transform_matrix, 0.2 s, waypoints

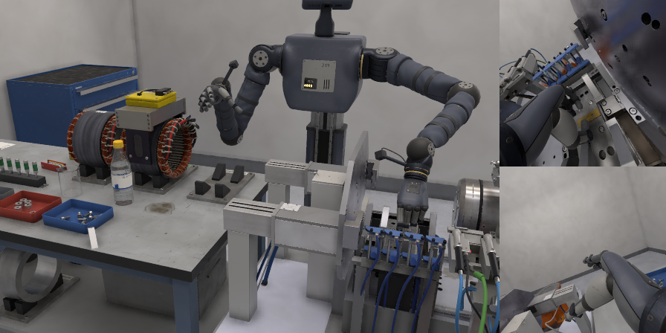R 528 -200 332, 59 73 -33, 80 -48 37, 96, tips 15 -12 123, 21 106 124, 4 106 125, -13 107 122, -28 104 102. L 650 352 69, 4 -7 -100, -100 -1 -4, 13, tips 18 -27 106, 18 -66 108, 6 -44 70, -10 -42 60, -22 -41 54. Camera 1824 358 668, -88 -32 -36, -34 94 0
right matrix: -0.111 0.799 0.591 0.528 0.485 -0.476 0.734 -0.200 0.867 0.368 -0.335 0.332; gripper: 0.096; thumb: 0.015 -0.012 0.123; index: 0.021 0.106 0.124; middle: 0.004 0.106 0.125; ring: -0.013 0.107 0.122; little: -0.028 0.104 0.102
left matrix: 0.006 -0.999 0.042 0.650 -0.998 -0.008 -0.068 0.352 0.068 -0.042 -0.997 0.069; gripper: 0.013; thumb: 0.018 -0.027 0.106; index: 0.018 -0.066 0.108; middle: 0.006 -0.044 0.070; ring: -0.010 -0.042 0.060; little: -0.022 -0.041 0.054

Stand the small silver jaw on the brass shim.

right matrix: -0.111 0.799 0.591 0.528 0.485 -0.475 0.734 -0.200 0.867 0.368 -0.335 0.332
left matrix: 0.006 -0.999 0.036 0.650 -0.997 -0.008 -0.073 0.352 0.073 -0.035 -0.997 0.099; index: 0.017 -0.067 0.108; middle: 0.006 -0.044 0.074; ring: -0.010 -0.040 0.064; little: -0.022 -0.040 0.057
